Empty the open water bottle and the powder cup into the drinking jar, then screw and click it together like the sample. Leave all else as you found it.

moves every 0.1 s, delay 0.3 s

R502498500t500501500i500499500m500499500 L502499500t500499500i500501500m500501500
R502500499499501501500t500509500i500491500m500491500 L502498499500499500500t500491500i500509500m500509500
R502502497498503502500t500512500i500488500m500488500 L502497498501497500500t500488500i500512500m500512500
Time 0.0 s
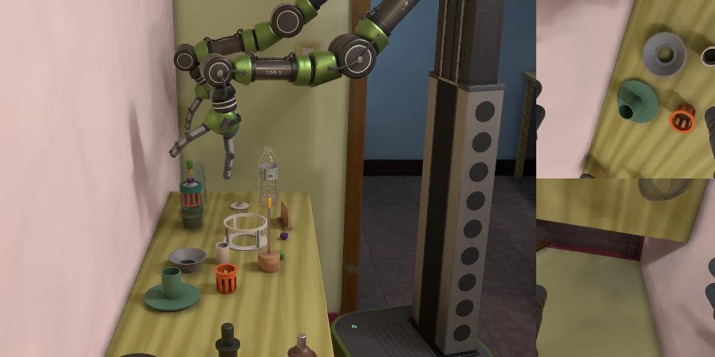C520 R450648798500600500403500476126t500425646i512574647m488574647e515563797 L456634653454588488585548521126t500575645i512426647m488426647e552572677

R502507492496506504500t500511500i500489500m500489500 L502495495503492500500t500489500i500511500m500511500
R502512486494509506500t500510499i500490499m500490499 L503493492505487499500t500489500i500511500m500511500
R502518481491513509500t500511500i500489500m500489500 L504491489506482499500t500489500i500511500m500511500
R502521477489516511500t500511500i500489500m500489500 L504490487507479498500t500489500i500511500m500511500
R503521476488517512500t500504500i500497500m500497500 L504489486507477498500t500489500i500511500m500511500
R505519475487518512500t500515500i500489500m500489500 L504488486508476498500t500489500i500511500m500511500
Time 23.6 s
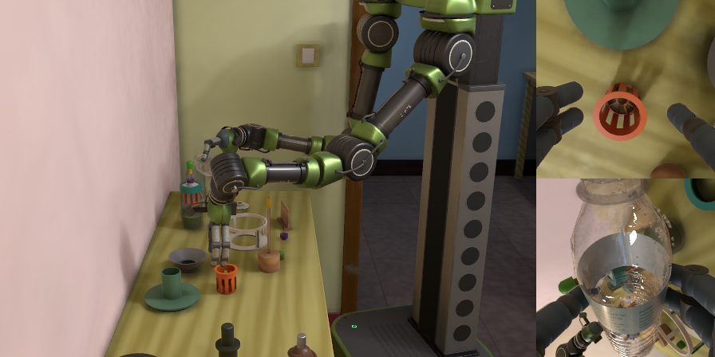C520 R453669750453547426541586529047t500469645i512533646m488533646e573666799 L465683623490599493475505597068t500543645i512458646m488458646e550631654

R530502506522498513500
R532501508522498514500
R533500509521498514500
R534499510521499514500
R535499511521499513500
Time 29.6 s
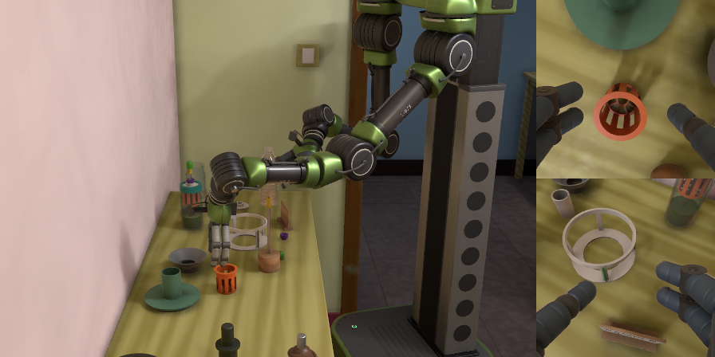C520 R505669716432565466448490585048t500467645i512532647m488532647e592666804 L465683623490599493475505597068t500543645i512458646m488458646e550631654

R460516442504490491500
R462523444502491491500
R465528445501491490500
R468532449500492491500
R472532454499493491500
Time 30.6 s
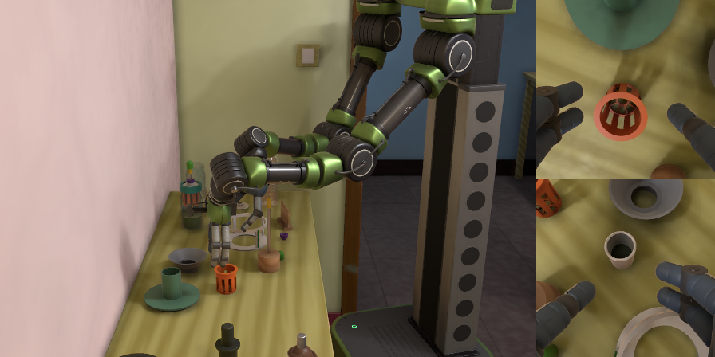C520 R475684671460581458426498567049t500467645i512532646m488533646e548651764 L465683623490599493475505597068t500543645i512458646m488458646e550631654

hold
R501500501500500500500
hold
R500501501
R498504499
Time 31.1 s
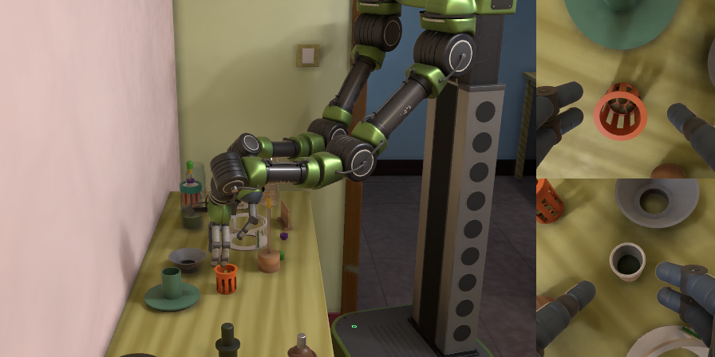C520 R473687667462582457425500566049t500467645i512532646m488533646e545648761 L466683623490599493475505597068t500543645i512458646m488458646e550631654

R496509497
R493516493
R491521491
R490523489
R491521490
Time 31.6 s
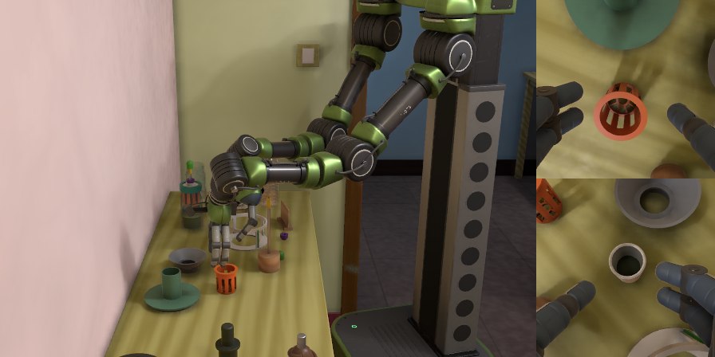C520 R473689667462582457425500566049t500467645i512532646m488533646e545648761 L466683623490599493475505597068t500543645i512458646m488458646e550631654

R493516492
R496510496
R498505499
hold
hold
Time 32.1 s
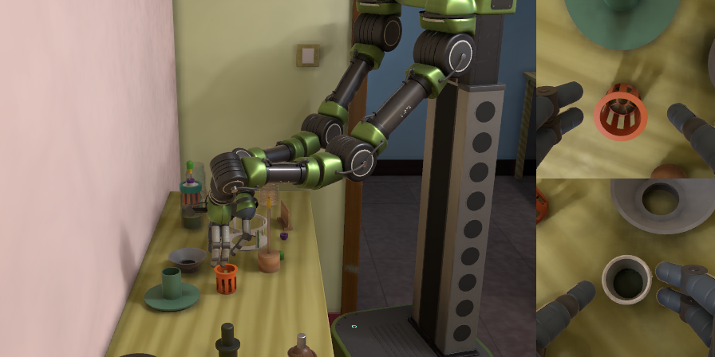C520 R469697663463582457425500566049t500467645i512532646m488533646e540643757 L465683623490599493475505597068t500543645i512458646m488458646e550631654

R501499501
hold
Rt500504500i500496500m500496500
Rm500495500
Rt500504500i500495500
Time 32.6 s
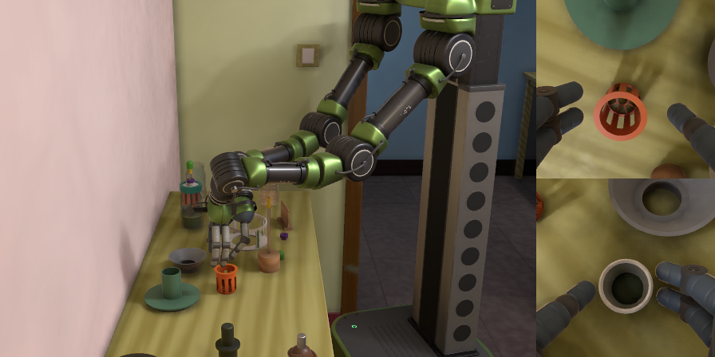C520 R468699662462582457425500566049t500467645i512532646m488533646e540642756 L466683623490599493475505597068t500543645i512458646m488458646e550631654

Rt500504500i500495500m500495500
Rt500504500i500496500m500495500
Rt500504500i500496500m500495500
Rt500504500i500496500m500495500
Rt500504500i500496500m500496500
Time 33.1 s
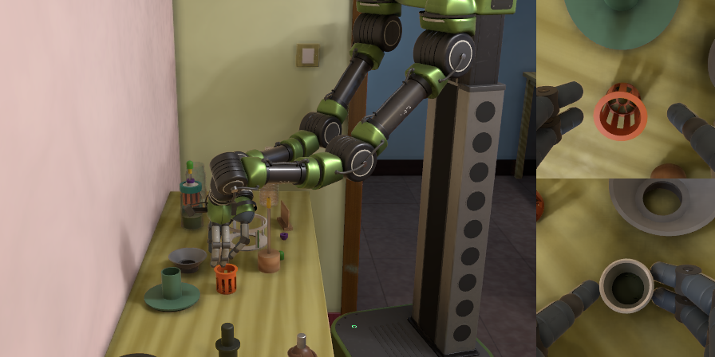C520 R468699662462582457425500566038t500472645i512526646m488527646e540642756 L466683623490599493475505597068t500543645i512458646m488458646e550631654

Rt500501500i500496500m500495500
Rt500502500i500499500m500499500
Rt500507498i500496499m500496499
Rt500512496i500493497m500492497
Rt500513496i500491497m500491497
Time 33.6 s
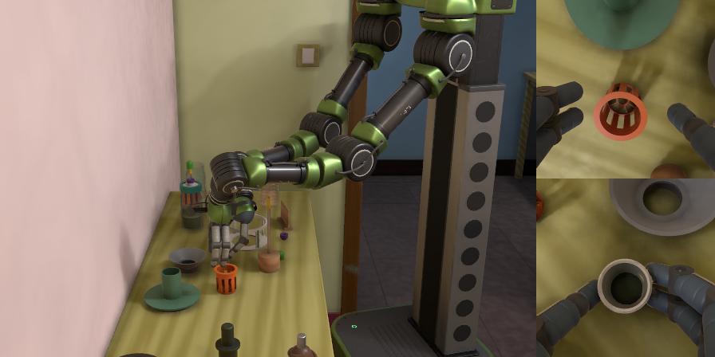C520 R468699662462582457425500566030t500475645i512523647m488522647e540642756 L466683623490599493475505597068t500543645i512458646m488458646e550631654

Ri500490497m500490497
hold
Rm500490497
hold
hold
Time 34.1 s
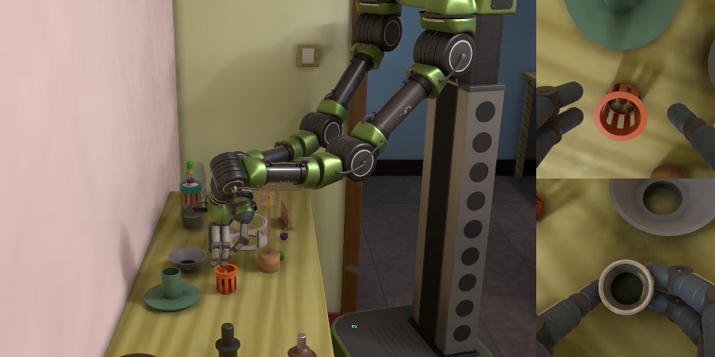C520 R468699662462582457425500566027t500477645i512522646m488522646e540642756 L466683623490599493475505597068t500543645i512458646m488458646e550631654

hold
hold
hold
hold
R501492501
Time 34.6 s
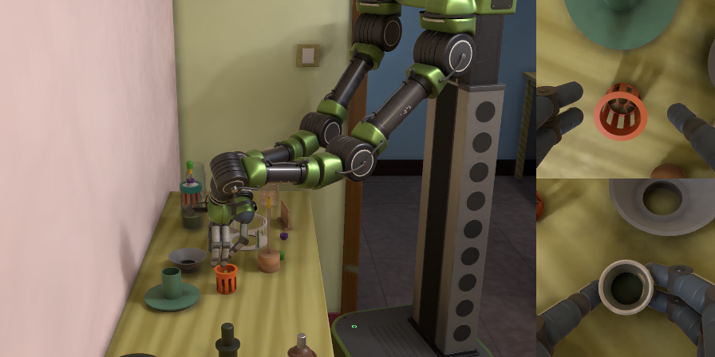C520 R468699662462582457425500566027t500477645i512522646m488522646e540642756 L466683623490599493475505597068t500543645i512458646m488458646e550631654

R500485503499501500500
R499474510497505498500
R498466520495509495500
R497460530492514492500
R496458537490517491500
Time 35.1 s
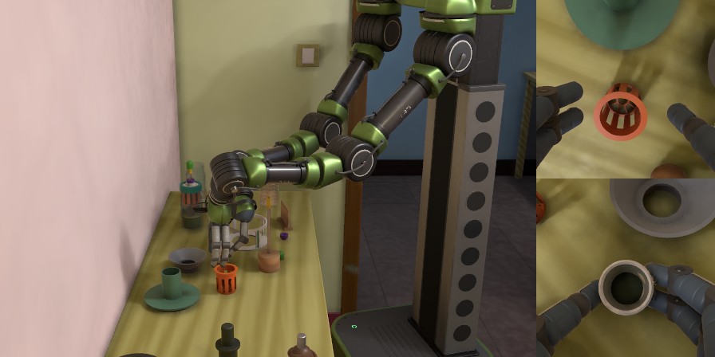C520 R468697662462582457425500566027t500477645i512522646m488522646e540642756 L466683623490599493475505597068t500543645i512458646m488458646e550631654

R496460541489518490500
R497462544489519490500
R497465546488519490500
R497467548488519490500
R497471550488519490500
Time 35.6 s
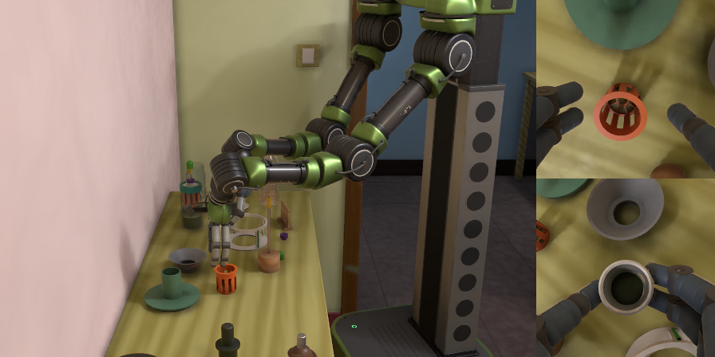C520 R467683673462581455439514578027t500477645i512522646m488522646e545650765 L466683623490599493475505597068t500543645i512458646m488458646e550631654

R496473551488519489500
R495477553488519489500
R494479554488520489500
R493483555488520490500
R492485556489520490500
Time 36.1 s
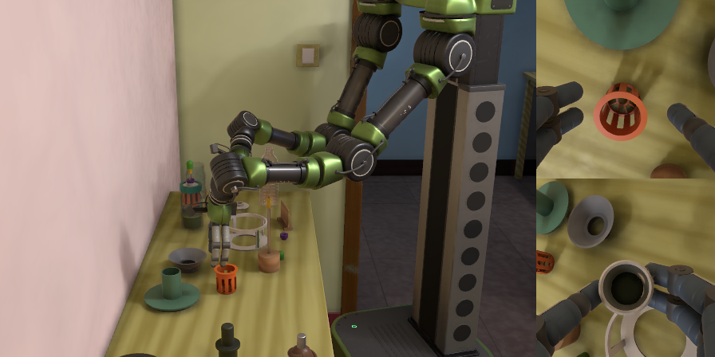C520 R465670692461579452464535587027t500477645i512522646m488522646e551657777 L466683623490599493475505597068t500543645i512458646m488458646e550631654

R490489556489519490500
R488491556488519490500
R485495556488520491500
R482497556488520491500
R479499555488520491500
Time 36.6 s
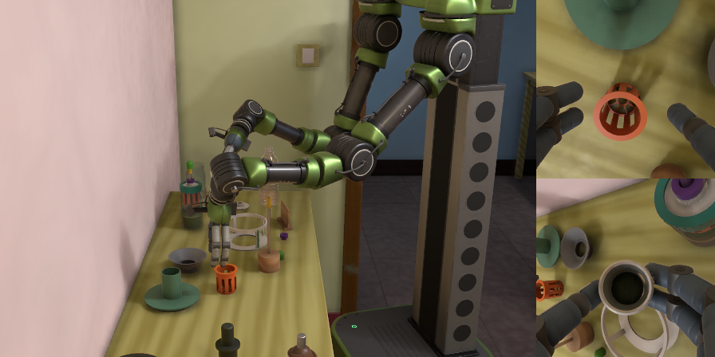C520 R461663716460577450498554584027t500477645i512522646m488522646e559662789 L466683623490599493475505597068t500543645i512458646m488458646e550631654

R477502555488520491500
R473504554488520491500
R471506553489520492500
R469507550489519493500
R470507545490518494500
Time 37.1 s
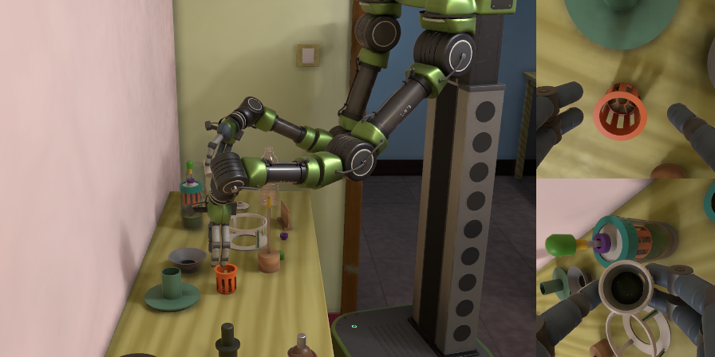C520 R453662738455573449527566570027t500477645i512522646m488522646e563663795 L466683623490599493475505597068t500543645i512458646m488458646e550631654

R476506535492514495500
R483504524494510496500
R491502514
hold
hold
